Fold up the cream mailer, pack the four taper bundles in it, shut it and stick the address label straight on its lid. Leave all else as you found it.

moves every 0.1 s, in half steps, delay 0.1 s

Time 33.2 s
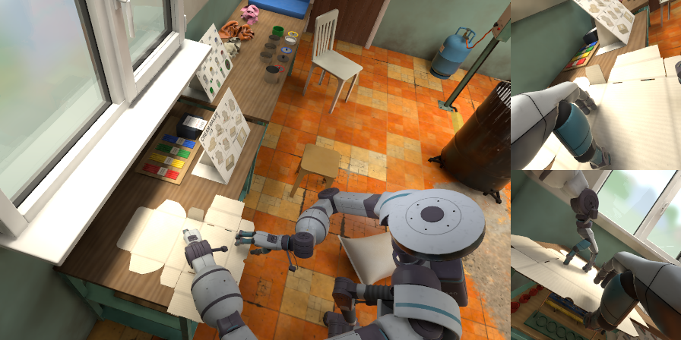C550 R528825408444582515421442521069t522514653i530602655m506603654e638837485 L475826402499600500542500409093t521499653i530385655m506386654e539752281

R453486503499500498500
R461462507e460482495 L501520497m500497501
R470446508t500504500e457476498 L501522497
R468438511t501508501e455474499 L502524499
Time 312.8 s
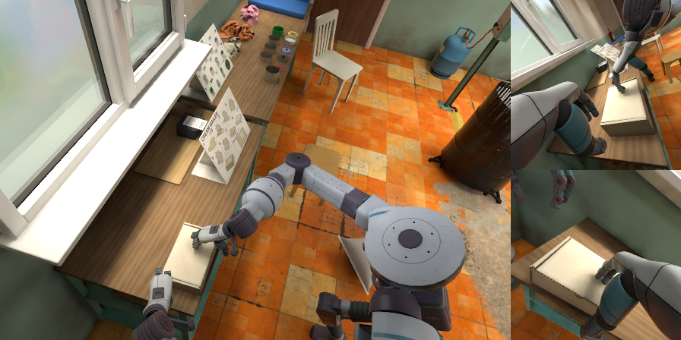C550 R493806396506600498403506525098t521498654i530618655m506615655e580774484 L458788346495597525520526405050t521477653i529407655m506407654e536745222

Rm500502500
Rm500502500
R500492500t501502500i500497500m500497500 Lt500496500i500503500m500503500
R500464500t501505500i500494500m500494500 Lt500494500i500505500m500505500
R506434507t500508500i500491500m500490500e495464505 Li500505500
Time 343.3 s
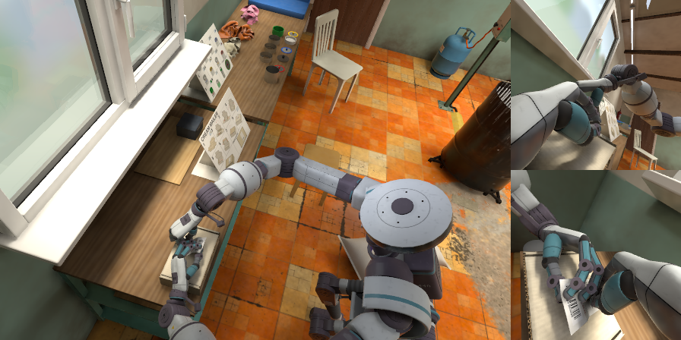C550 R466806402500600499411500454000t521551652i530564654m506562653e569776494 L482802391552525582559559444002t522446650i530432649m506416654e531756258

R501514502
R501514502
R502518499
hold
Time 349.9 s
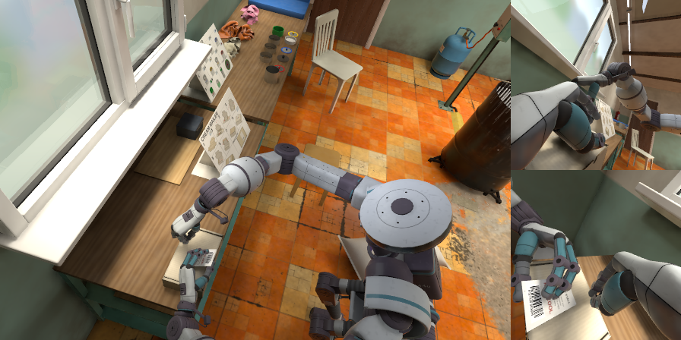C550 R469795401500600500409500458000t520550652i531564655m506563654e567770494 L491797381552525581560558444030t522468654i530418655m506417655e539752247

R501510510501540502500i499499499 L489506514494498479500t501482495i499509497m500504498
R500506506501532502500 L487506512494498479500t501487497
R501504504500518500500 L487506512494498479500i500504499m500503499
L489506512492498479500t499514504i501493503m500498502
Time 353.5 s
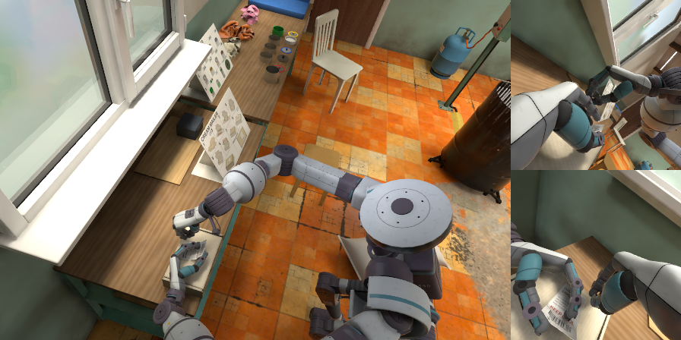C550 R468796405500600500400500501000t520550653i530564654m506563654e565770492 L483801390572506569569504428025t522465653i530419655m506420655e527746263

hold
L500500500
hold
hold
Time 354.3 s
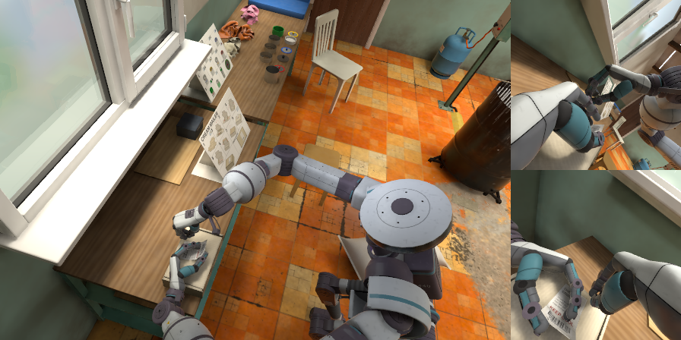C550 R469796405500600500400500500000t520550653i530564654m506563654e565770492 L483801390573506568568504427025t522465653i530419655m506420655e527746264

R500500513 L495504506498516509500
R499500511e505494509 L493504506498516509500
L495504506496518509500
L495504506496518509500
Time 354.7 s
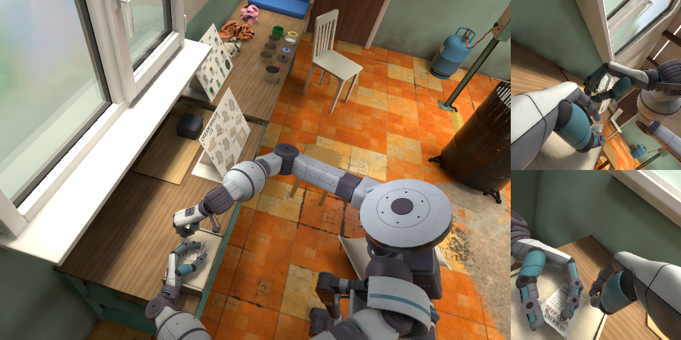C550 R468796407500600500400500501000t520550653i530564654m506563654e566770494 L482802390580512559558507419025t521465653i530419655m506420655e523745271

R500500500 L498504507498518509500
L497506505498516507500
L502506501t501500500
L508504498499504502500
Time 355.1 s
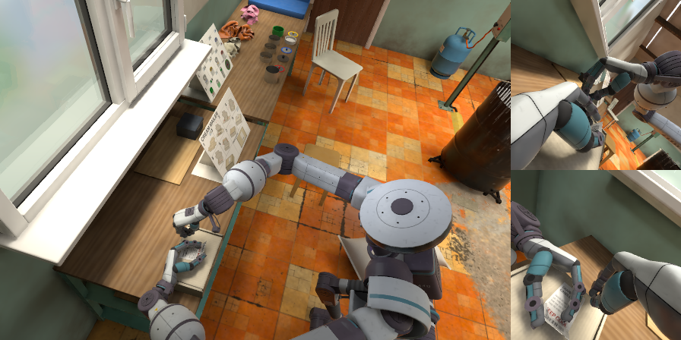C550 R468796407500600500400500501000t520550653i530564654m506563654e566770494 L482803391585517550549508413025t521465653i530419655m506420655e521745277

L512504497
Ri500498500 L509502495e506510486
L507504496
hold
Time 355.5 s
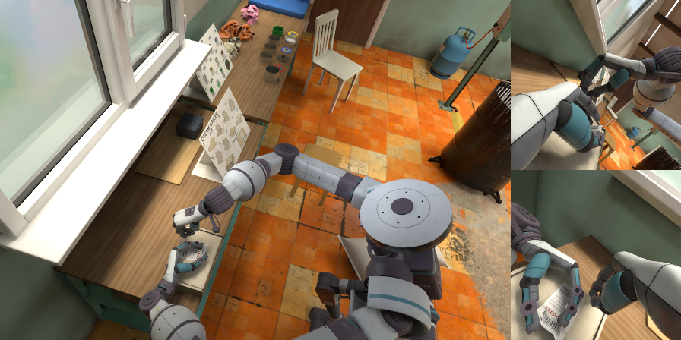C550 R468796407500600500400500501000t520550653i531565655m506563654e566769494 L484804390585517550549508413025t522464653i530419655m506419655e522746275

hold
hold
hold
hold
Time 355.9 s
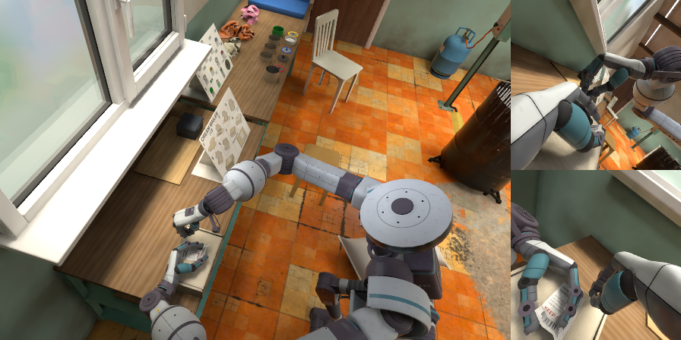C550 R468796407500600500400500501000t520550653i531564655m506563654e566769494 L484804390585517550549508413025t522465653i530419655m506418655e522746275

R501500504i499497499 L501498504t499500500m500502499
R501500510 L502498508
R502500514 L503498512
R502500514i500498499 L503498512
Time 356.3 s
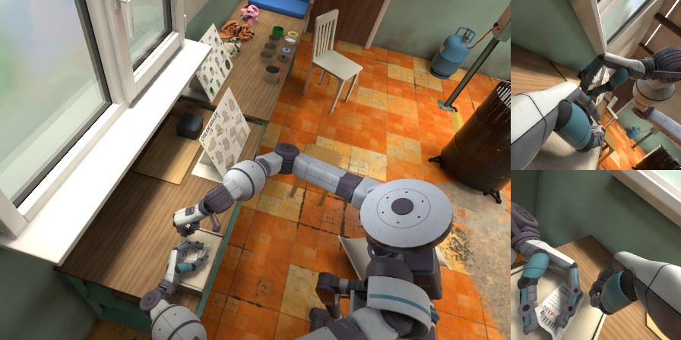C550 R468796408500600500400500501000t520550653i530564655m506563654e567770495 L484804391585517550549508413025t521465653i530419655m506420654e521746275

L503498512m500499500
L503498510
hold
hold
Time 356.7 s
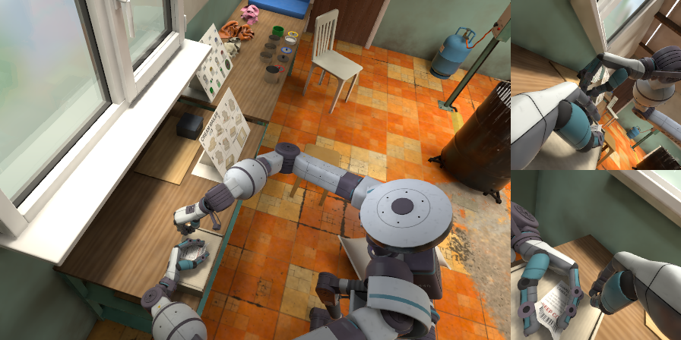C550 R469796409500600500400500500000t520550653i530564655m506563654e568770495 L485803393585518550549508413025t521465653i530419655m506419654e521746276

hold
L500500500497492511500
L499498498492482521500
L501494496489478528500t501500500
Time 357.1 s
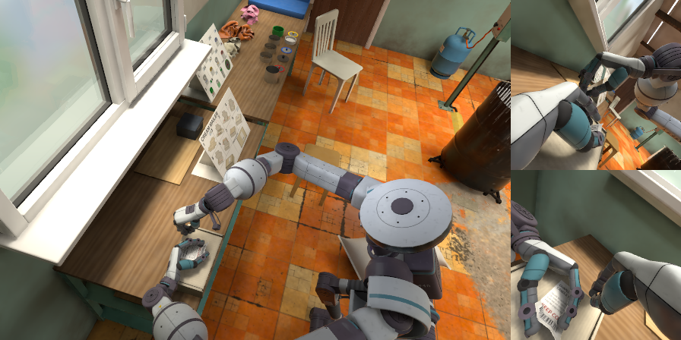C550 R468796410500600500400500501000t520550653i530564655m506563654e568770495 L484804393581525554553509416025t521465653i530419655m506419654e523743272

L502496493490478530500
L501496496488478531500
Rt501501499 L501498496488476531500
L503498497488476531500
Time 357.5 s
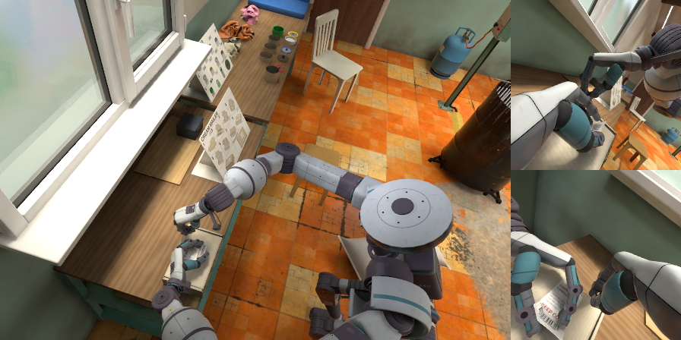C550 R469796409500600500400500501000t520550653i530564655m506563654e568770495 L484804393564545562563515424025t522465653i530419655m506419654e529737262

L505498496488478531500
L504496499489478528500
Rt501502500 L504498499489478526500
L505496496489478526500
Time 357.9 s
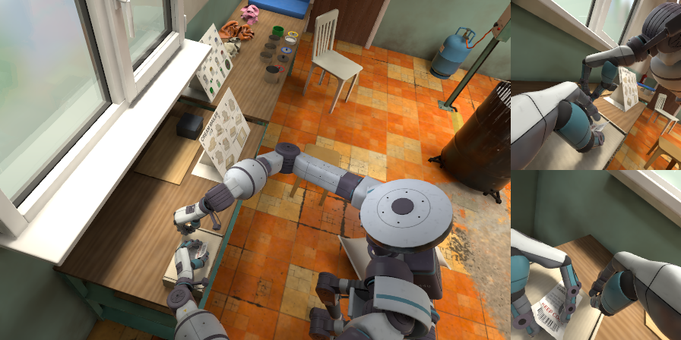C550 R469796409500600500400500501000t520550652i530564655m506563654e568770495 L484804393543561566571522433025t522465653i530419655m506419654e534734253

R500500500500498500500 L506494498489478526500
R499498498500490500500 L506494498488476524500
R497498497500480500500 L508496500488476522500
R497500497500474500500 L508496498490476522500
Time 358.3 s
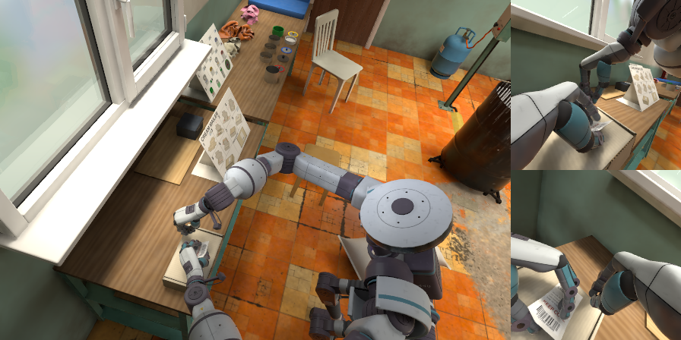C550 R468796409500600500400500494000t520550653i530564655m506563654e568770496 L484804392521572566577530443025t522465653i530419655m506419654e539731248

R497500497500472500500 L506498498489478520500
R498500494500472500500 L506500498491478519500
R496498495498472501500 L506498500491476519500
R496498495498472501500 L506500500490476517500
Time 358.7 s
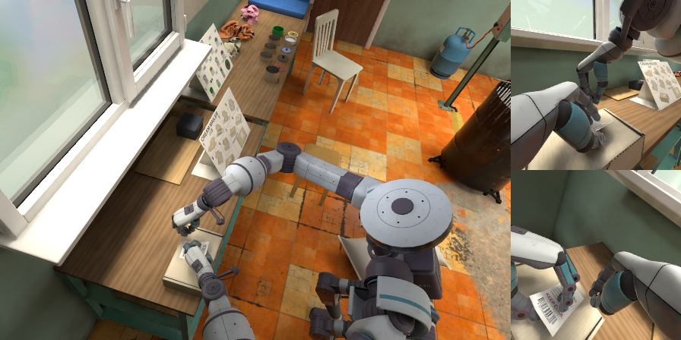C550 R468796408500600501403500474000t520550653i530564655m506563654e569770497 L484804392500578563581537454025t522465653i530419655m506419654e541732245

R496498495500472500500 L507498502490476515500
R498498494500472500500e501494504 L507498502492476515500
R499498496499472498500 L506500500492476515500
R497498497498472499500 L506500500492476515500
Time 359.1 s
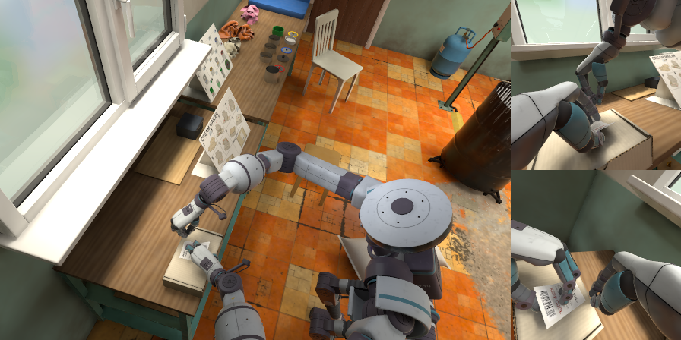C550 R467795407500600501410500455000t520550653i530564655m506563654e569770497 L484803392482581556583543465025t522465653i530419655m506419654e540733247

R496498495498472501500 L505498503492476515500
R496500495500474500500 L505500503492476515500e476494532
R498498494500474500500 L507502502491476513500
R498500494499472498500 L507500502491476513500
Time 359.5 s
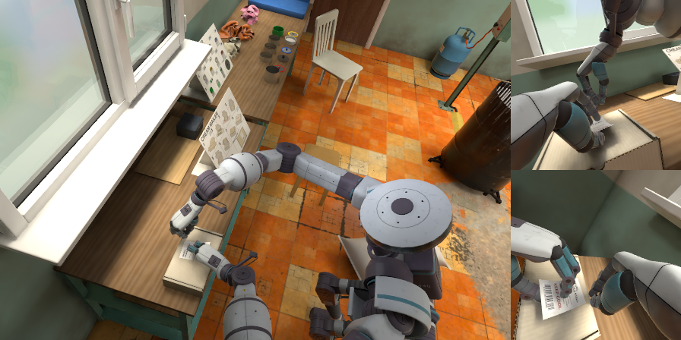C550 R467795406500600500421500439000t520550653i530564655m506563654e568770496 L485803391465581547583550477025t522465653i530419655m506419654e536732252

R499500496499474498500 L507500504491476513500
R497498497500484500500 L503500503491476513500
L505502503491476513500
R500500500 L506502505491476513500e465502560
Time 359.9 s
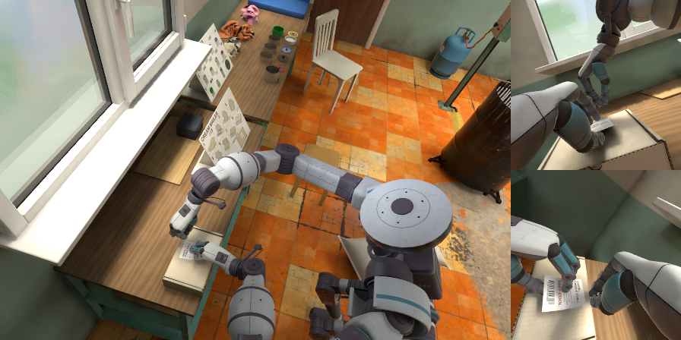C550 R467795405500600500429500430000t520550653i530564655m506563654e567771495 L485802391451579536582556488025t522465653i530419655m506419654e529733261

L506502505491476513500
L506502505492476515500e465500573
L505504503492474515500
L504500505490474515500
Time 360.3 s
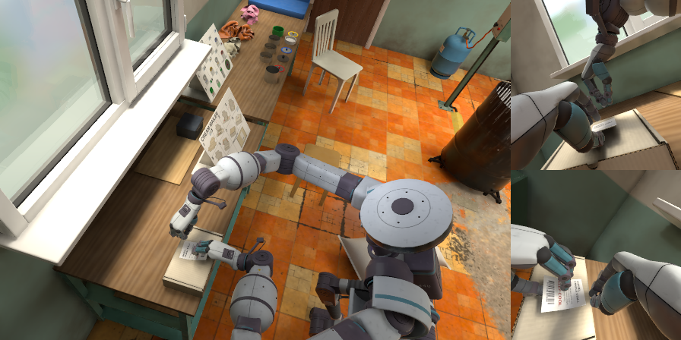C550 R467795405500600500429500430000t520550653i530564655m506563654e567771495 L486802391438575523577564498025t522465653i530419655m506419654e523734274

L504500505491476513500
L503502503494484508500
hold
hold
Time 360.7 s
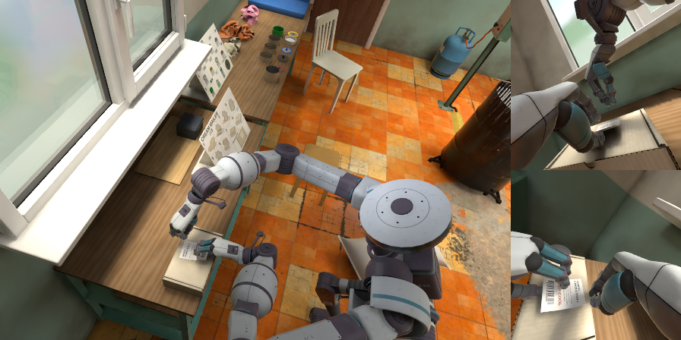C550 R467795405500600500429500430000t520550653i530564655m506563654e567771495 L486802391432572512573568504025t522465653i530419655m506419654e519736283

L500500500498500501500
hold
R501502504 Lt500499500i500502500m500501500
R508514514 Lt500495500i500506500m500504500
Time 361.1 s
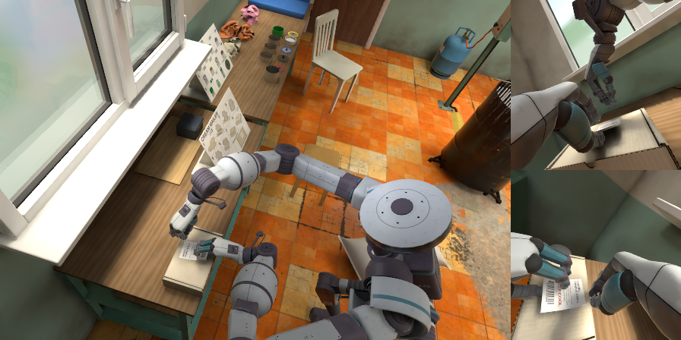C550 R467795405500600500429500430000t520550653i530564655m506563654e567771495 L486802391431572511573569503025t522465653i530420655m506419654e519736284

R516526525
R522532531 Lt500496500i500506500m500504500
R520532532e529514527 Lt500496500i500506500m500504500
R515532523e523510520 Lt499496500i500506500m500504500
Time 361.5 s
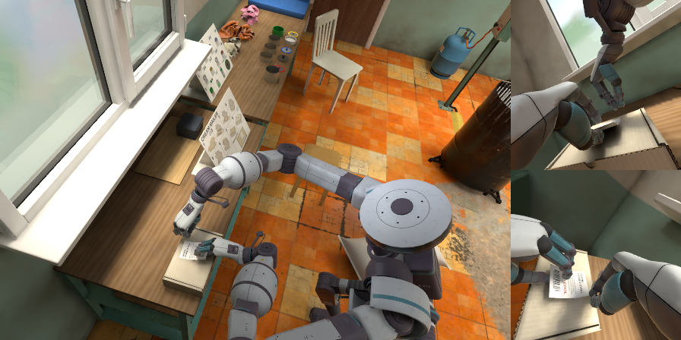C550 R470801411500600500428500430000t520550653i530564655m506563654e572774500 L486802391431572512573569503013t522459653i530427655m506424654e519736284

R508528512 Lt499496500i500506500m500504500
R504524505 Lt500496500i500506499m500504500
R501518502 Lt500496500m500504500
R500514500 Lt500495500i500503500m500505500
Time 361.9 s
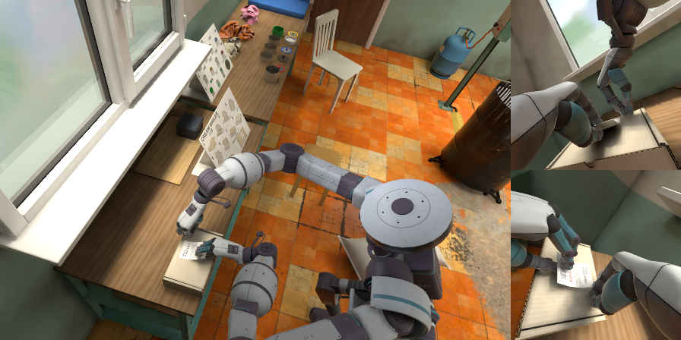C550 R471805413500600500429500430000t520550653i530564655m506563654e574776501 L486802391432572511573569503002t521454653i530435654m506429654e519736284

R500512500 Lt500495500m500505500
R500510500 Lt500495500i500499500m500505500
R500512500t501504499i500497499 Lt500496498i500503498m500500499
Rt502508497i500495498m500498499 Lt501493497i500507497m500500499
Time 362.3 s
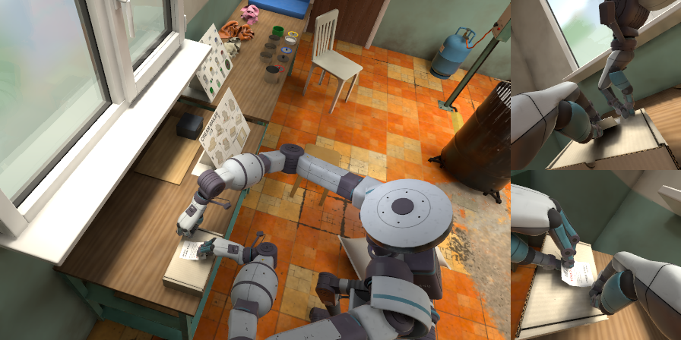C550 R471806413499600500428500430000t520550653i530564654m506563654e575777501 L486802391431572512573569503000t522451654i530433655m506435654e519736284

Rt502511497i499493497m500497499 Lt501490496i499510497m500500499
hold
Lm500501499
Lt501489497i500509497
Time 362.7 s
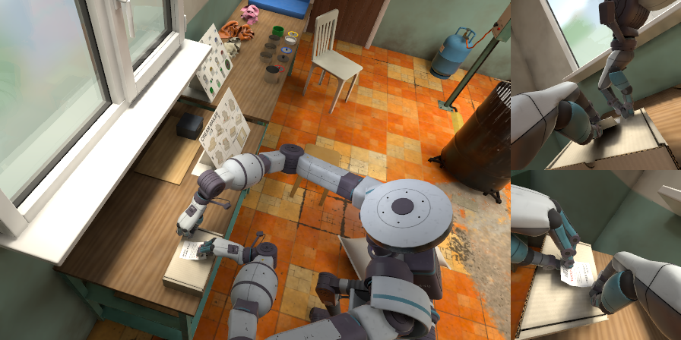C550 R471806413499600500429500430000t520552652i530564654m506563654e575777501 L486802391431572512573569503000t521451653i529435655m506435653e519736284

L498496501m500501500
L496492501
L496490501
L496490501
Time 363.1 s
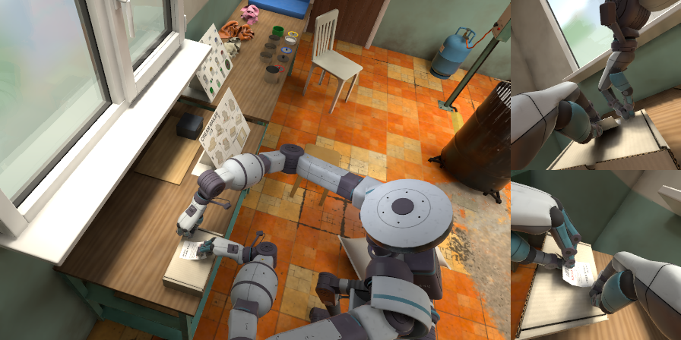C550 R471806413500600500429500430000t520552652i530564654m506563654e575777501 L486801391431572512573569503000t521449653i530435655m506435653e519735283

L496490501e501488498
L494490500t501495498i499506497m500499500e502486499
L494490500t501498499i500505498m500498501
L496492501
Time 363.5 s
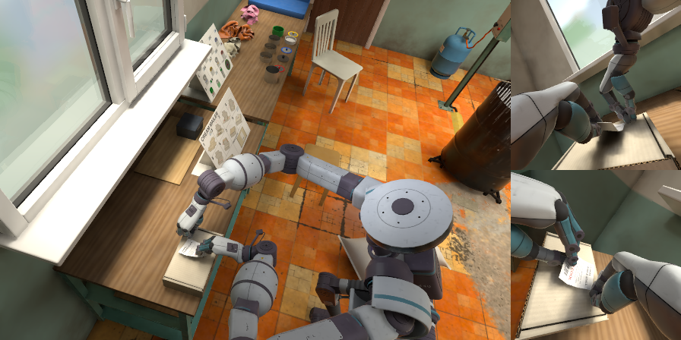C550 R471806413500600500429500430000t520552652i530564654m506563654e575777501 L485799391431572511573569503000t521449653i530435655m506434653e519733283

L496494501
Li499504499
hold
hold
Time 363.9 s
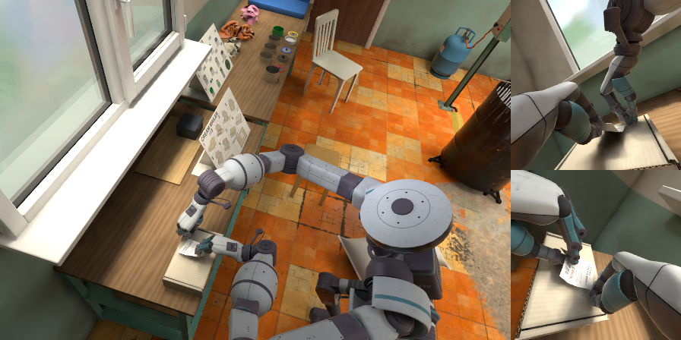C550 R471806413500600500429500430000t520552652i530564654m506563654e575777501 L485798391431572511573569503000t521450653i530436655m506433654e519733283

R500500500
R500488500 L498500501502500499500
R498476499 L494496500508496498500
R497468497 L490490501514490498500
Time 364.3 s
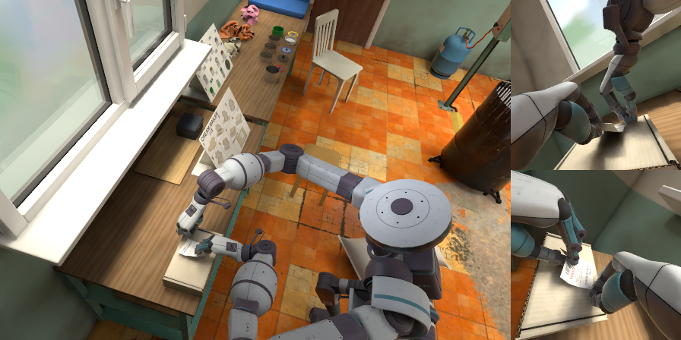C550 R471804413500600500429500430000t520552652i530564654m506563654e574776501 L484798391432572512573568505000t521450653i529436655m506433654e519733282

R493466490 L488488501516486497500
R487468483 L486488502516486497500
R481466476e475474480 L484488503518486497500e498508507
R481468476 L485488500518486497500e497510505
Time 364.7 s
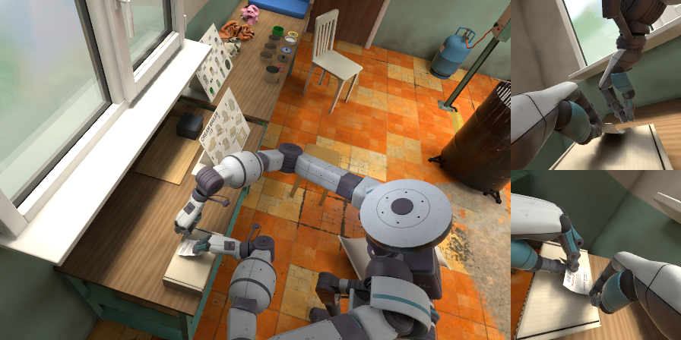C550 R469798410500600500429500430000t520552652i530564654m506563654e570772498 L481795391432572514573565520000t521450653i529436655m506433654e519736283

R489478484t502506498i500494498m500499499 L488488501518488497500e498510507
R496492495t502500500i500498500m500501500 L489492499516488497500
R500500500i500499500 L496498499510492499500
L506506498
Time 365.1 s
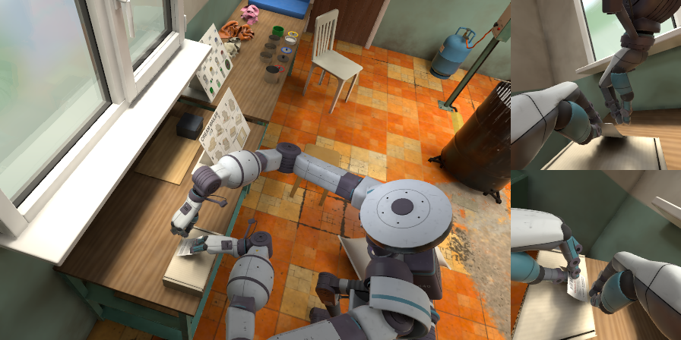C550 R467795408500600500429500430000t520551653i530565655m506564654e568770496 L479793392432571517572561533000t521450653i529436655m506433654e518738284

Rt501501499m500499500 L512512497
L513514496
L513514496
L513514496
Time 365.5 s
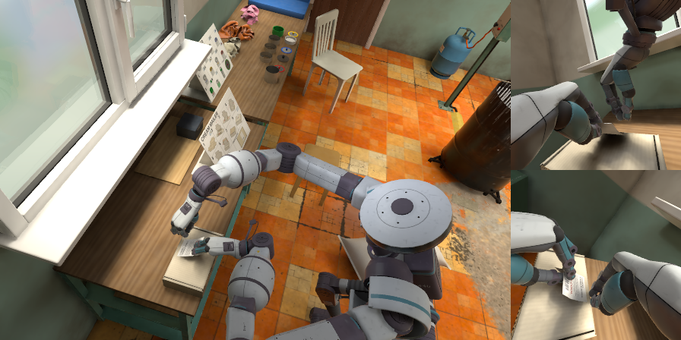C550 R467795408500600500429500430000t520550652i530564655m506563654e569770497 L482796391432571517572561533000t521450653i529436655m506433654e518741284

L512514497e499504504
L512514497e499502502
L508508498
L504504499
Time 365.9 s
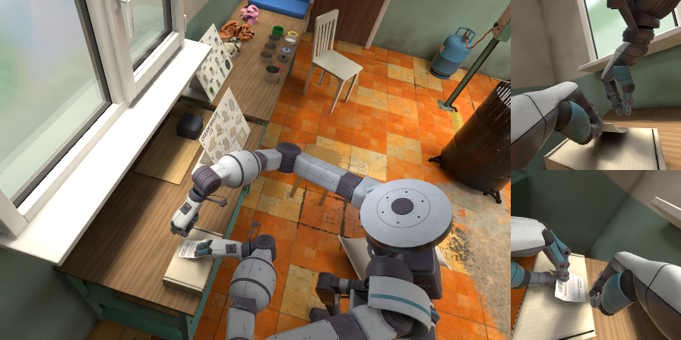C550 R467795408500600500429500430000t520550652i530564655m506563654e569770497 L484798390432571517572561533000t521450653i529436655m506433654e518741285

Ri500498499
hold
Rt501502500
L501496502
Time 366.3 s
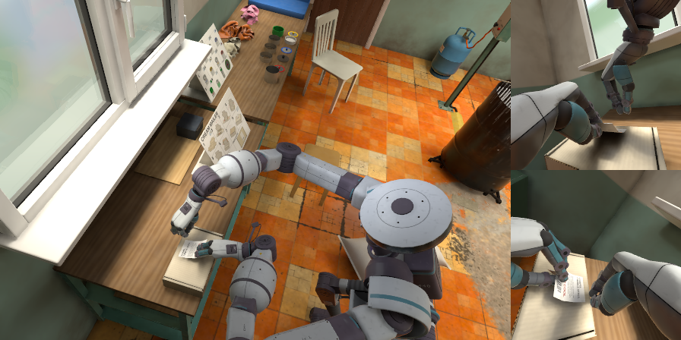C550 R467795408500600500429500430000t520550652i530564654m506563654e569770497 L484798390432571517572561533000t521450653i529436655m506433654e518741285

L500492506
L500490508
L500492506
L503500503
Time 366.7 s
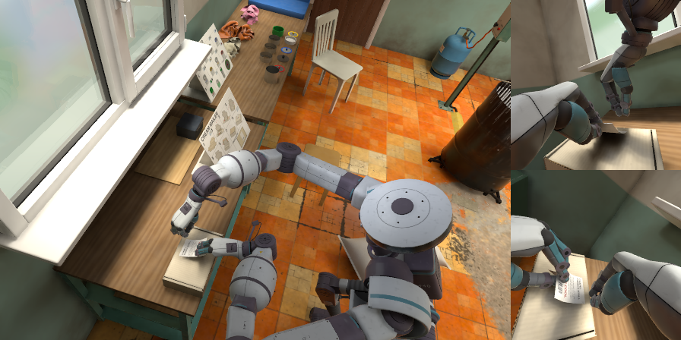C550 R467795408500600500429500430000t520550653i530564654m506563654e569770497 L484797391432571517572561533000t521450653i529436655m506433654e518741286

L504510501
L506516498
L508518498
L508518498e498504509
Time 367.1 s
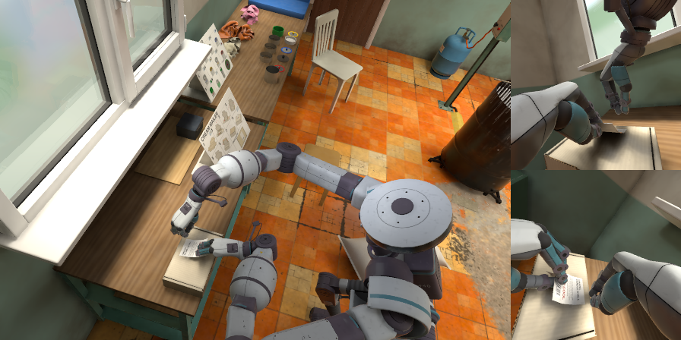C550 R467795408500600500429500430000t520550653i530564654m506563654e569770497 L485799391432571517572561533000t521450653i529436655m506433654e517743286

L508516498t503496499i500505498
L506514498
L508516498
L508518498
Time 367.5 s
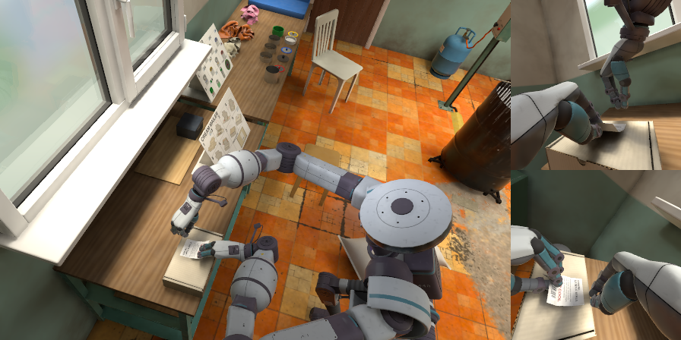C550 R467795408500600500429500430000t520550653i530564654m506563654e569770497 L487802391432571517572561533000t521450653i530436655m506433654e517744287

L506516498
L504510499
Lm500501499
Lt502495499i499507498m500502499
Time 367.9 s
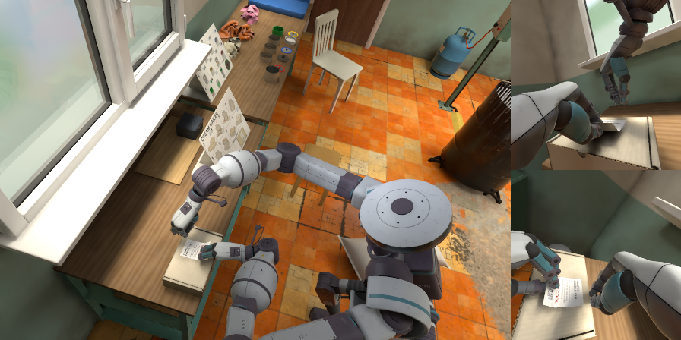C550 R467795408500600500429500430000t520550653i530564654m506563654e569770497 L488804391431571517572561533000t522450653i530435655m506433654e517746287

Lt502494498i499508497
R501502498500498500500 Lt502492497i499509496m500503498
R505510482500492500500 Lt503491497
R509520466500486500500 Li500509496
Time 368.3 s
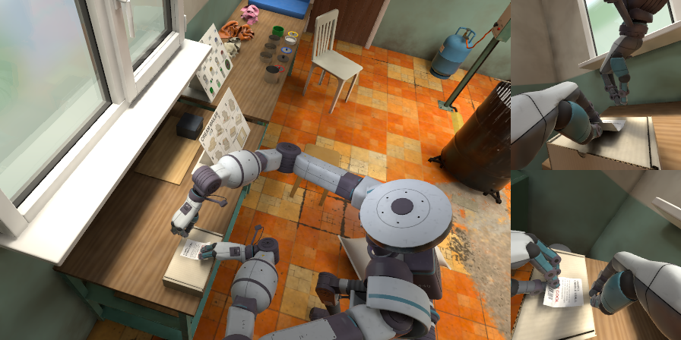C550 R468795407500600500430500429000t520550653i530564654m506563654e568771496 L488804391431571517572561533000t521449652i529436655m506433654e517746287

R512524455500484500500
R513524459500484500500
R509526468500488500500
R505528482499492498500
